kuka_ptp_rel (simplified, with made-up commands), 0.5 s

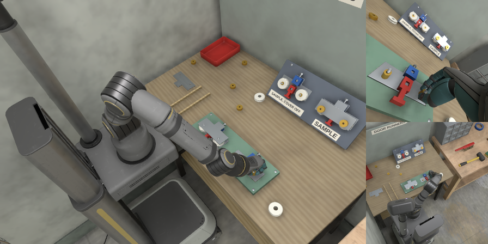R joints 87 26 22 116 59 27 -104, 316 -345 36, 6 2 -100, 96 -26 6, 4, tips 13 30 104, 18 47 105, 4 47 103. Torso joints 543. Base. Camera -17 -661 891, 25 59 -77, 80 -57 -17

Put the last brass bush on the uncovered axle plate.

PTP_REL {A1 0.37, A2 0.64, A3 0.28, A4 0.09, A5 0.55, A6 -0.44, A7 -1.04}
GRIP(0.0)
SET_thumb({thumb_x 0.5, thumb_y 1.5, thumb_z -0.9})
SET_index({index_x 0.1, index_y -1.4, index_z -0.4})
